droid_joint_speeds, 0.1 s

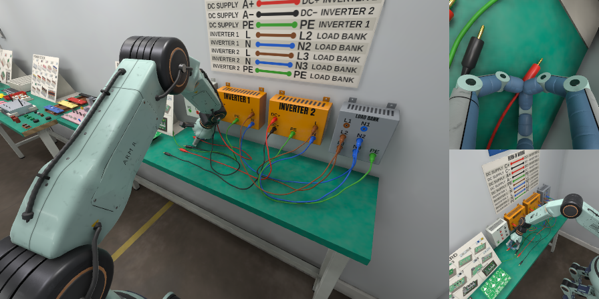R joints -14 44 80 53 36 -39, 593 292 7, 20 57 -79, 95 9 30, 1, tips 0 -9 132, 5 3 130, -8 7 133. Torso joints 189. Camera -2 -275 519, 66 47 -58, 55 -84 -6

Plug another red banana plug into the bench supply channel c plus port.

[-0.01, -0.09, 0.05, -0.05, 0.02, 0.07, 1.00, 0.000, 0.000, 0.000, 0.000, 0.000, 0.000, 0.000, 0.000, 0.000, 0.000]
